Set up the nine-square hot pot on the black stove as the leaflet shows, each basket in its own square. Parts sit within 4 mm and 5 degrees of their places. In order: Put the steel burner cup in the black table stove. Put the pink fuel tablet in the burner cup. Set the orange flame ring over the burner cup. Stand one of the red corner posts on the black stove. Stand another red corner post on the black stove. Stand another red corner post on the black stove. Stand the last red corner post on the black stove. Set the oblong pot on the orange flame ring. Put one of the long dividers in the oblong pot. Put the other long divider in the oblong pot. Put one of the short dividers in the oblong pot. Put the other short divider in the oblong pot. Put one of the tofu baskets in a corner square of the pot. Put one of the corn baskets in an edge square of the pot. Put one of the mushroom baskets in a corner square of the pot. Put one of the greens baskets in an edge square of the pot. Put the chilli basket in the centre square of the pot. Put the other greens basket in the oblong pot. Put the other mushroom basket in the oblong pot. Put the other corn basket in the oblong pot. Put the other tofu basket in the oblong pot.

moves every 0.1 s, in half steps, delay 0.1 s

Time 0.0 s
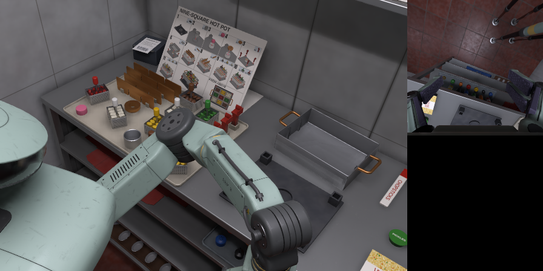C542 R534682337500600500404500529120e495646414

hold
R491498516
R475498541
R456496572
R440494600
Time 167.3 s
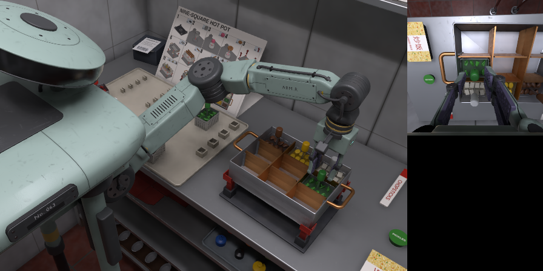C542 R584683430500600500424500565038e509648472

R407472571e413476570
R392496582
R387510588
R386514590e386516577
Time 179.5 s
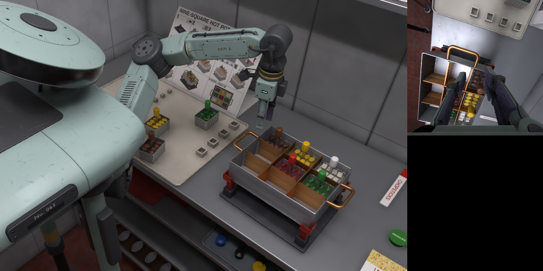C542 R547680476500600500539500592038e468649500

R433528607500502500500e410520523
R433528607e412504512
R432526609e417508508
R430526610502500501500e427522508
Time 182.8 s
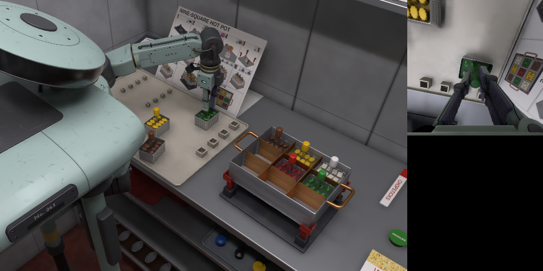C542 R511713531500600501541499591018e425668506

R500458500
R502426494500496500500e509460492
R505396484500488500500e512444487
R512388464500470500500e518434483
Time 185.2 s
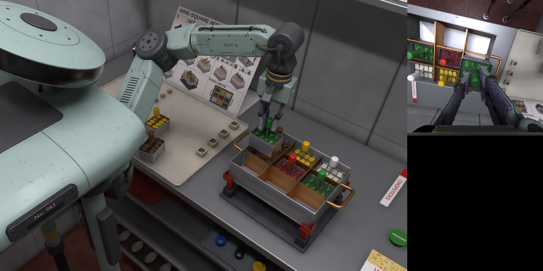C542 R551671458499600500412499547018e473639492

R503508502
R504518505498498499500
R502528504
R500532503
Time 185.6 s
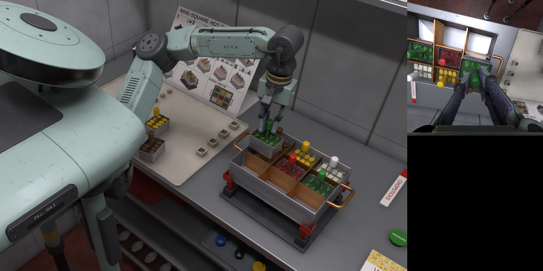C542 R551673458500600500411500546018e473640493

R500542500
R500550500
R500554500e496518512
R500552500e494516511
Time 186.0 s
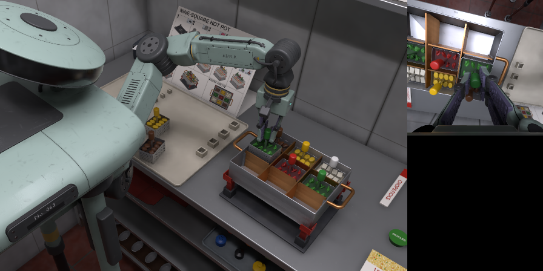C542 R551683458500600500411500546018e473644496

R498538499
R498524499
R500510500
R500502500
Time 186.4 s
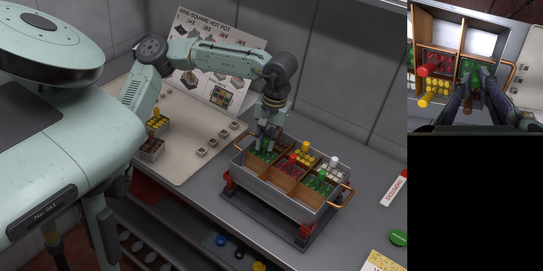C542 R551690458500600500411500546018e472647497

hold
hold
R500500500500500500520
hold
hold
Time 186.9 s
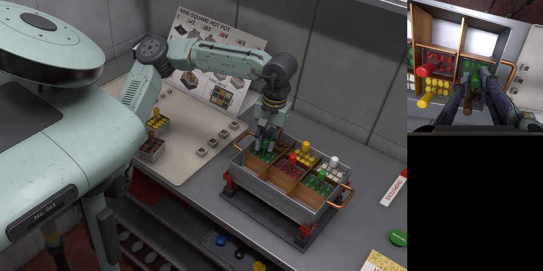C542 R551690458500600500411500546023e472648498

hold
hold
hold
R500486500
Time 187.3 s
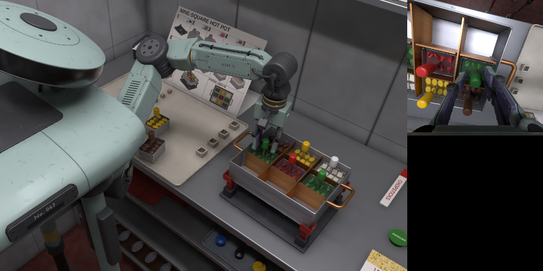C542 R551690458500600500411500546038e472648498

R500460500
R484442505500504500500
R456440515502512501500
R427460528502522501500e434494515
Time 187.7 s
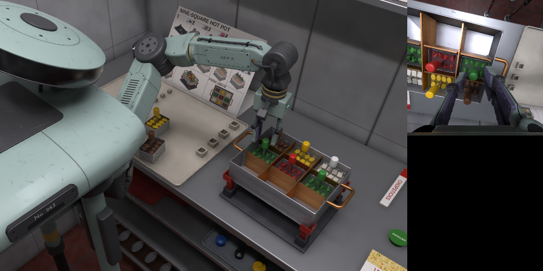C542 R549682459500600500412500548038e471645497

R403494537500530500500
R385518544500534500500
R379526545500534500500e387552535
R381526543499534502500e372530515
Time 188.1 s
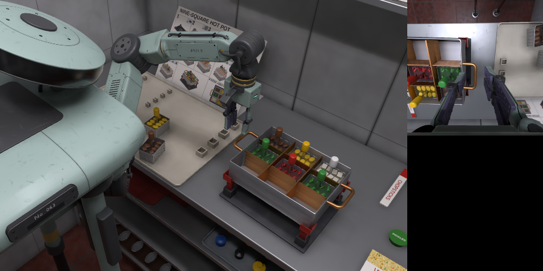C542 R527681467501600501425500566038e453649502

R382526542500536503500e359508492
R379528545500536503500e356516483
R383526543500534503500e355508464
R383526543500534503500e354508449
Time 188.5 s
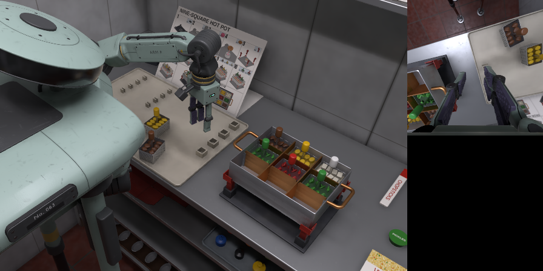C542 R502686475501600501444500583038e424654502

R382526542500534503500e354502429
R385526541499534502500e367510421
R387524541499534502500e380516416
R405526534499528502500e404512421
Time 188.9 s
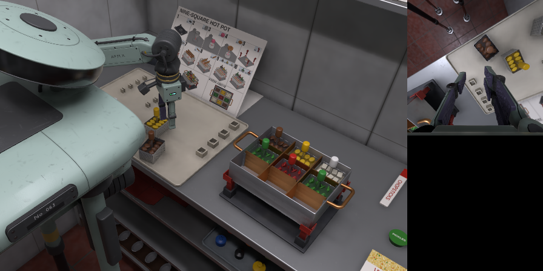C542 R475692485501600500469500595038e388658483

R442526521500516503500e447504448
R474522511500508503500e475506477
R491512506
hold
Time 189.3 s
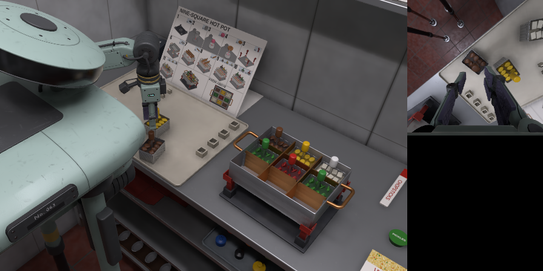C542 R467696488500600500477500597038e380659476

R500500500
hold
R498512499
R497530498
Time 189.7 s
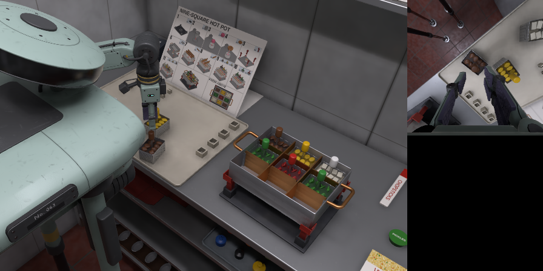C542 R466697488500600500477500597038e380659476

R498548496
R498558496
R498556499
R500548500e491518498
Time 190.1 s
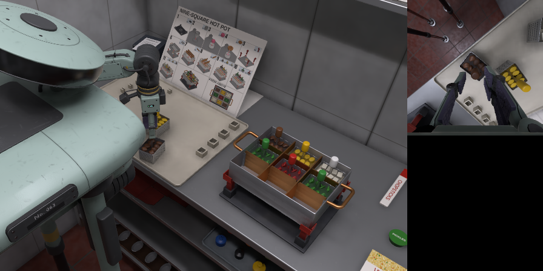C542 R466707487500600500477500597038e379664476

R500534500
hold
R500502500
hold
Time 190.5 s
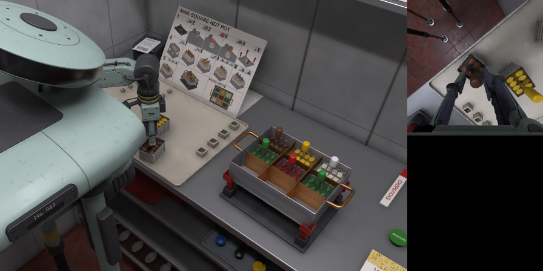C542 R466713487500600500477500597038e378667476

hold
R500500500500500500473
hold
hold
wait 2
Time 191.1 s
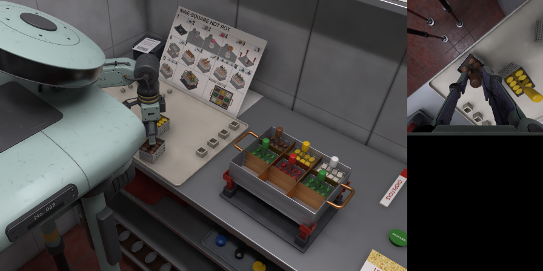C542 R466713487500600500477500597026e378667476

hold
hold
hold
Re501512506
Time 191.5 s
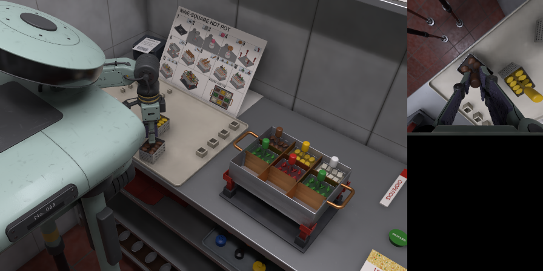C542 R466713487500600500477500597018e378667476

Re504532515
Re509544522
R502498501e509544522
R500476500e505494504
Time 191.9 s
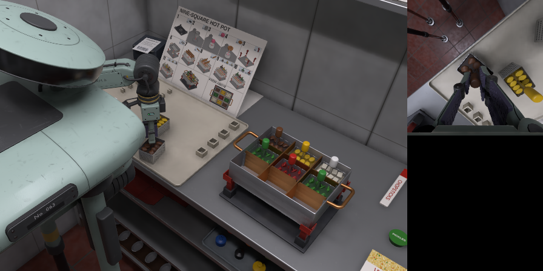C542 R466713487500600500477500597018e378673479

R500446500e498430479
R509408494503492500500e507386468
R524386488501482498500e523386475
R552390477500462500500e554402505
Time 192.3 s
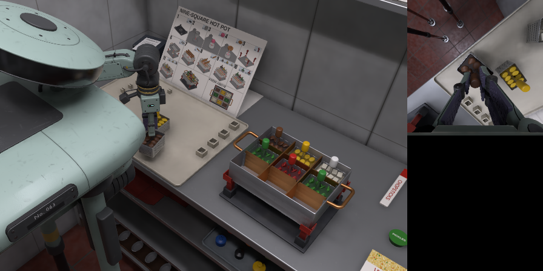C542 R466702487500600501475499597018e379662476

R579412464499442502500e582434544
R598432456500428500500e604454565
R604448450498422499500e614468568
R605456449498420499500e622472561
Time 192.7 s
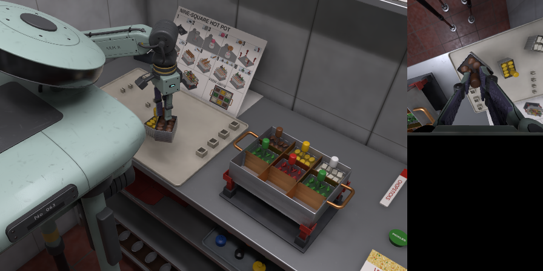C542 R481682481499600501441499581018e395646482

R604460450500422500500e623476549
R609460444501424498500e636478541
R611464438500432497500e642484531
R611472431500444497500e651494525
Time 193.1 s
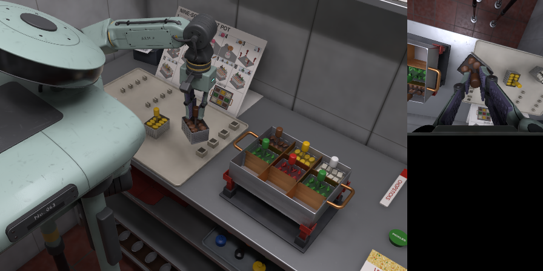C542 R504673470499600501407498536018e422639493

R610480425498458499500e652498511
R612488416500472500500e655502496
R607494413501486498500e650508482
R607498410e643504469
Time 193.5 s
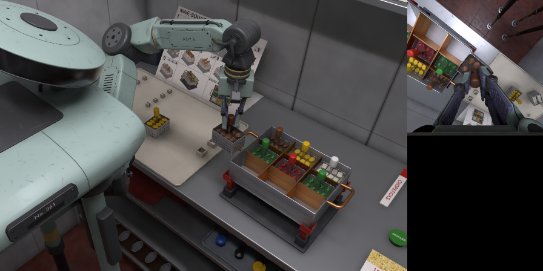C542 R527668454498600500400498505018e454638496

R606500407e639510457
R606502407e627504443
R605504406
R601502411500500497500
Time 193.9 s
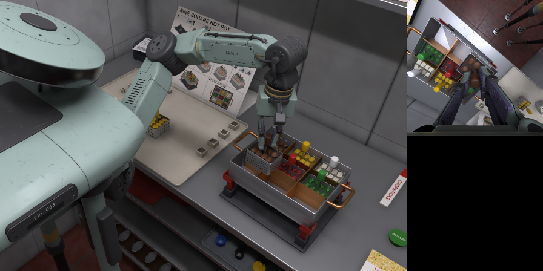C542 R550668435498600500400498502018e484639487

R600502412e605518419
R580510432e585526436
R551520458
R523516482
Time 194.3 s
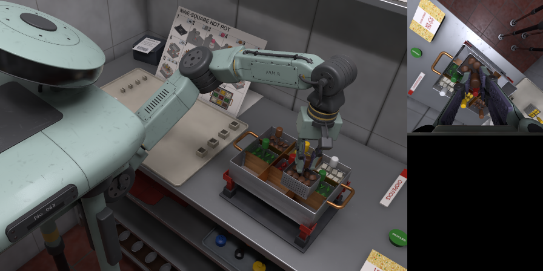C542 R570668418498600500400498502018e505641471

R509508494
hold
hold
R499500502
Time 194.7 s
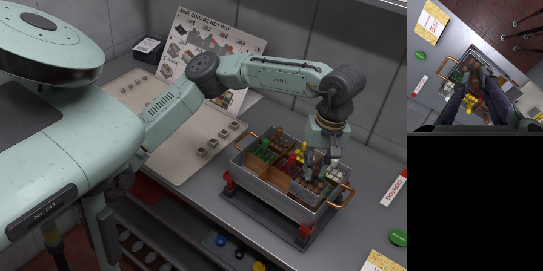C542 R573670415500600500400500502018e508642468

hold
R500502503
R505510504500498500500
R506518505
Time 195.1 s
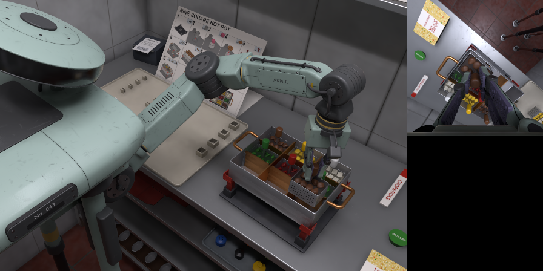C542 R573671416500600500400500502018e508642469

R505526504
R502534501
R500546500
R499554502
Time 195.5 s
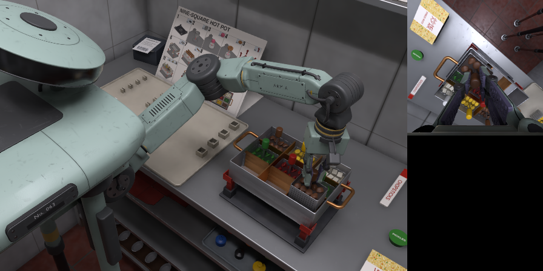C542 R574677416500600500400500502018e508645470

R500556500e499520514
R500548500
R500536500
R500522500
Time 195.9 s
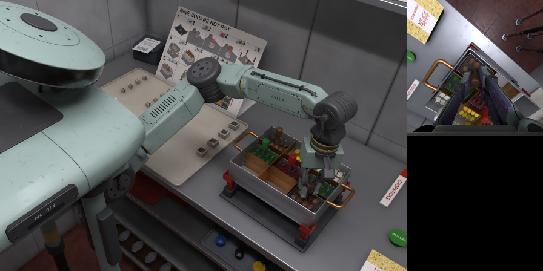C542 R574688416500600500400500501018e508649474

hold
hold
hold
R500500500500500500520
hold
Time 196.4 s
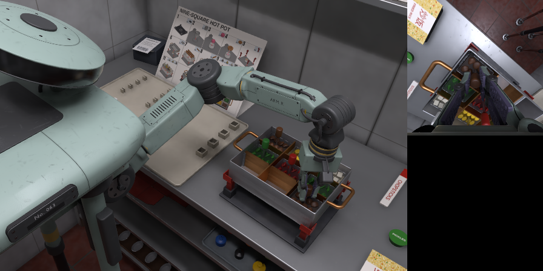C542 R574690416500600500400500502018e509651475

hold
hold
hold
hold
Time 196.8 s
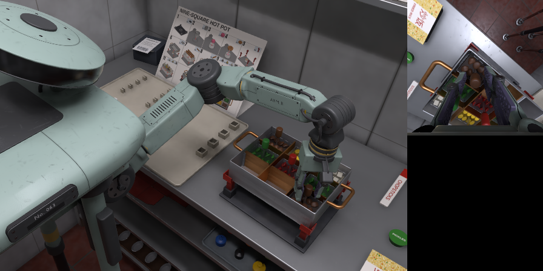C542 R574690416500600500400500502038e509651475

R500488500
R500460500
R489438512
R463438537
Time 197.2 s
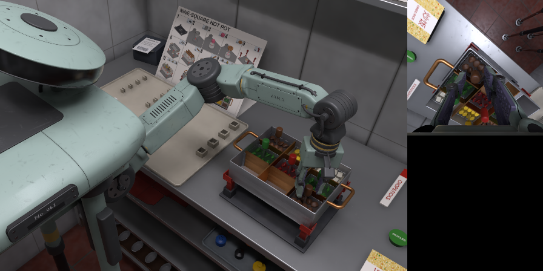C542 R574685416500600500400500501038e508649474

R434456565e436478552
R414486586e414492576
R405508594
R402518599500500503500
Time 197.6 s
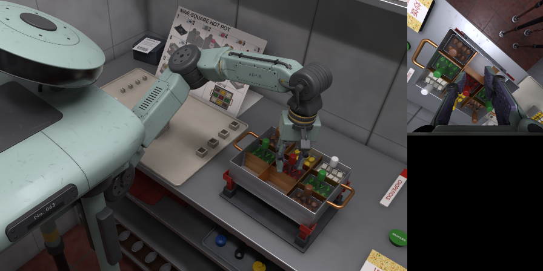C542 R559678431501600500400501502038e496645483

R400520598
R399520599e385534567
R398518601e363510550
R399518599500502503500e357510538
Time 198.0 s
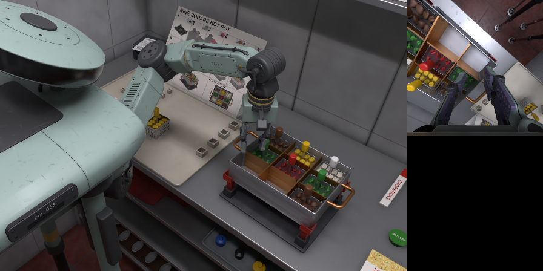C542 R538682451500600500400500502038e473652499

R399518599e352506522
R400520600e351508509
R400518598e353504493
R401518596e354500479
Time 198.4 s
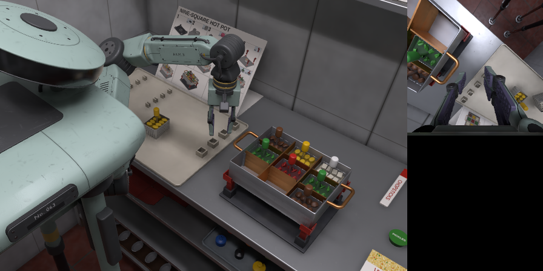C542 R516686472500600500400500502038e441654504

R400518598e364504469
R399518602e371502459
R402518599e389512458
R400518598e398506449
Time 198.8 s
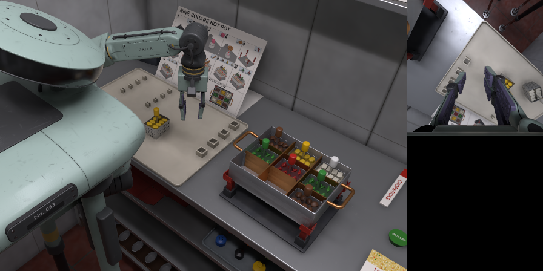C542 R495689492500600500400500502038e412655498

R400518598e411512452
R402516599e425498447
R414518588e442502457
R439524562502502501500e463512475
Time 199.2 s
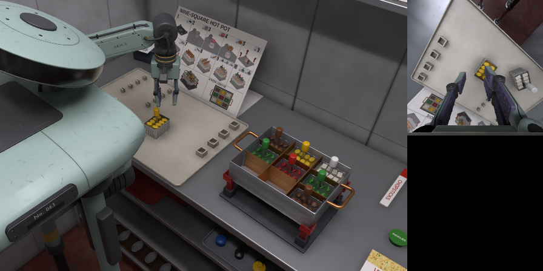C542 R474693512500600500400500502038e393657487

R468524533
R486514515502500501500
hold
hold
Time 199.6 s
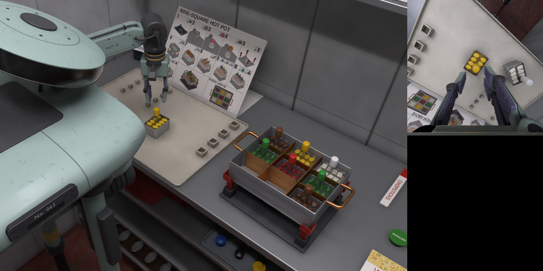C542 R467697518500600500400500503038e388659484

hold
R500522497
R498542496500502500500
R497556498
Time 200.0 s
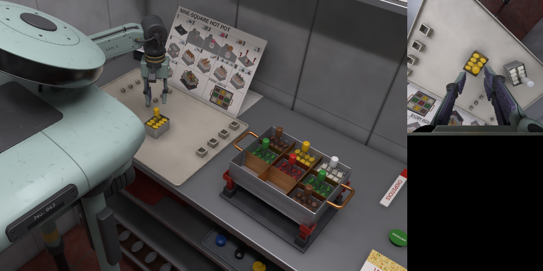C542 R467699518499600500400499503038e387660484

R498558499
R498552499e493520500
R500542500
R500524500
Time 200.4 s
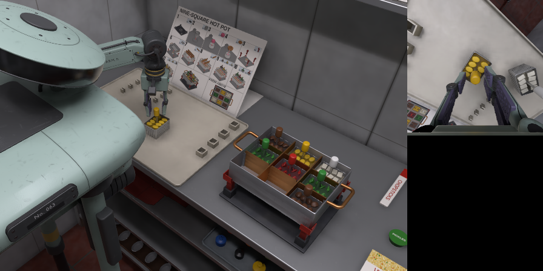C542 R467711518499600500400499504038e385666484

hold
hold
hold
R500498500500500500472
hold
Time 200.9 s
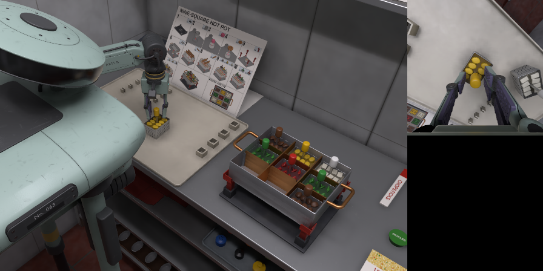C542 R467713518499600500400499504038e385668484

R500500500
hold
hold
hold
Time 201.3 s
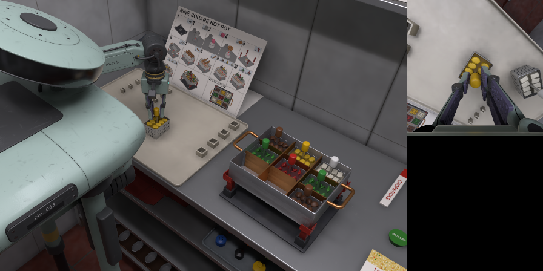C542 R467713518499600500400499504019e385668484

hold
hold
R500484500
R500458500
